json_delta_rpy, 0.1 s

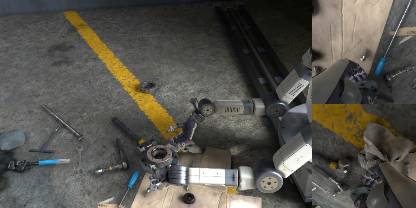R 710 -37 114, 84 53 -12, -10 -7 -99, 43, tips 15 18 124, 21 76 125, 4 76 125, -12 77 122, -27 79 109. L 736 216 115, 71 -69 -12, 8 -8 99, 44, tips 15 -17 124, 21 -76 125, 4 -76 125, -12 -77 122, -28 -79 110. Base. Camera 397 1285 1250, 22 -79 -57, -97 -23 -5

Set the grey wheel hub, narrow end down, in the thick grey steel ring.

{"right": {"position": {"x": 2.0, "y": 4.6, "z": -9.2}, "grip": 0.46}, "left": {"position": {"x": 1.1, "y": -4.3, "z": -9.3}}}
